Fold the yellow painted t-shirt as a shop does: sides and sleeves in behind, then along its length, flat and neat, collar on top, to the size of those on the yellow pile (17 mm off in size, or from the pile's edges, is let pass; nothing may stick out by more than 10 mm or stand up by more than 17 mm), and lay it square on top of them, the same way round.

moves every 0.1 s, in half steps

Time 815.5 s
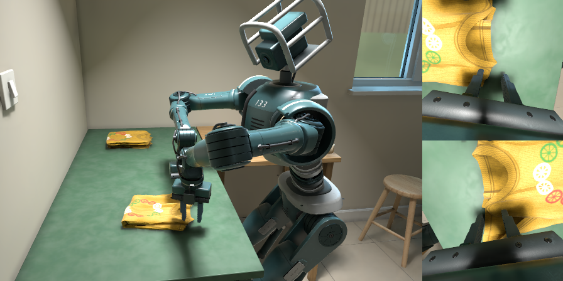C519 R483647524501599490402499478038e472581603 L489649490500599511599501484038e511561420

R500520500 L500518500
R500516500 L500516500
R500512500 L500512500
hold
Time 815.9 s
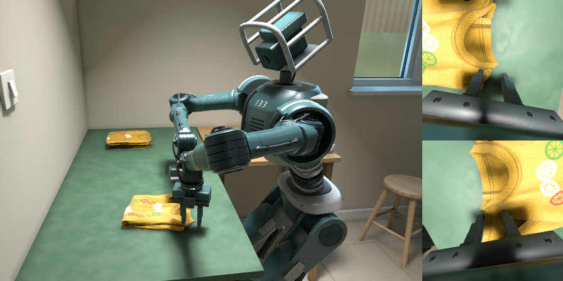C519 R483650524501599490402499479038e473583603 L489651490500599511599502484038e510563420

hold
hold
R500502500500500500495 L500502500500500500496
R498502499 L498502499500500500493
R496502499500500500493
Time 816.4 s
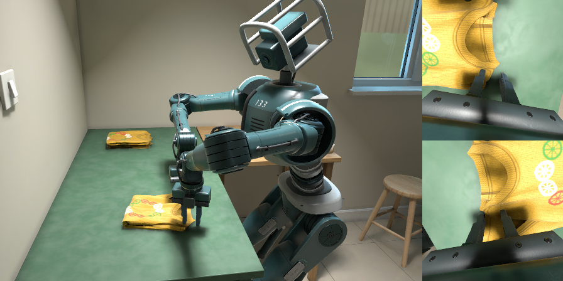C519 R483650524501599490402498479031e473583603 L489651490500599511599502484031e510563420

R497502501501500498493 L497502501500500500496
R497502501
R497502501500500500497 L497502501499500497497
R498502499
